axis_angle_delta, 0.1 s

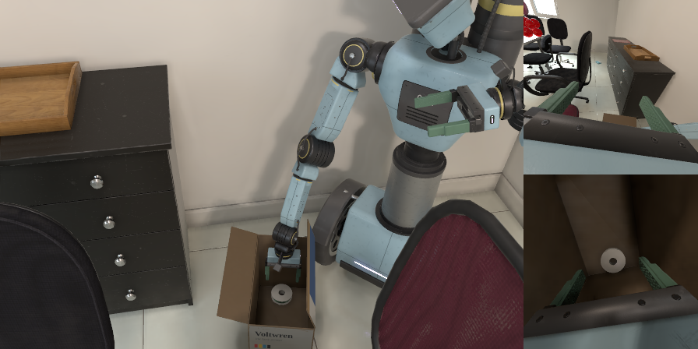R 332 -278 161, 9 4 -99, 52 -85 2, 96. L 396 83 1042, 55 -80 -24, -83 -54 -12, 110. Camera 1259 288 1614, -61 -43 -66, -58 82 0

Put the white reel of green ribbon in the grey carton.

right position: 0.0 -0.1 0.1; rotation: -0.50 0.69 -0.53 0.1
left position: 0.0 0.0 0.0
